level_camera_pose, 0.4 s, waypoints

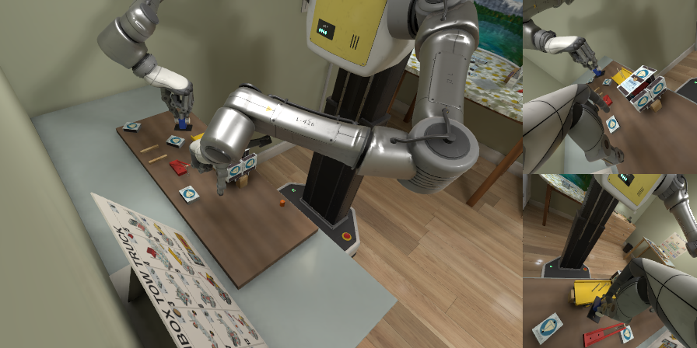R -191 502 734, 4 100 0, 100 -4 1, 3, tips 16 36 134, 17 62 135, 7 49 68, -11 46 60. L -78 535 521, 1 100 1, 53 0 -85, 52, tips 11 -4 134, 16 -98 136, 7 -47 80, -11 -44 71. Base. Camera 1535, 5 70 71, 100 -7 0
R452625434504600500600496501003t500500500i500500500m500500500r500500500 L480634380501600501553500415052t500500500i500500500m500500500r500500500 B500500500

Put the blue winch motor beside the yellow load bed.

R473624427504600502590496543000t501517494i503483493 L482637373500600500565501424052
